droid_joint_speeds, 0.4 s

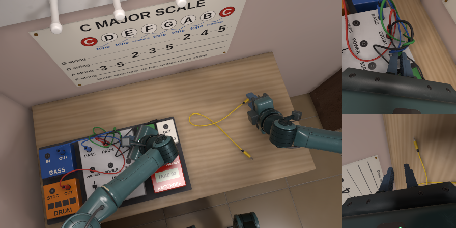R joints 97 42 -102 107 -131 66 -20, 584 -160 132, 70 1 -71, -71 -13 -70, 26. L joints 104 32 -120 97 -119 89 -55, 555 272 91, 39 57 -72, 84 -55 1, 8. Torso joints 385. Base. Camera 347 155 1039, 27 -5 -96, -23 -97 -1

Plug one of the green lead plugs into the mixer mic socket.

[0.00, 0.00, 0.00, 0.00, 0.00, 0.00, 0.00, 0.77, -0.03, -0.01, 0.00, -0.02, 0.00, -0.02, 0.00, 1.00, 0.000, 0.000, 0.000, 0.000]
